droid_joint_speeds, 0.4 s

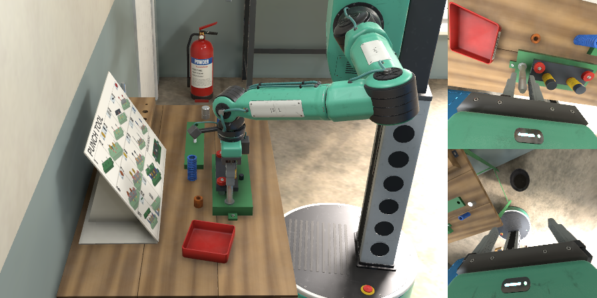R joints 113 54 -92 118 -71 98 -116, 478 -241 336, 0 0 -100, 0 -100 0, 110. L joints 55 100 -71 120 87 -74 31, 373 536 109, -1 0 -100, 17 -99 0, 26. Torso joints 650. Base. Camera 233 1751 962, 11 -84 -53, -99 -14 2

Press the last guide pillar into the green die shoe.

[0.00, 0.00, 0.00, -0.01, 0.00, 0.00, 0.00, 0.00, 0.17, 0.00, 0.38, 0.03, 0.25, -0.49, 0.03, 0.76, 0.000, 0.000, 0.000, 0.000]
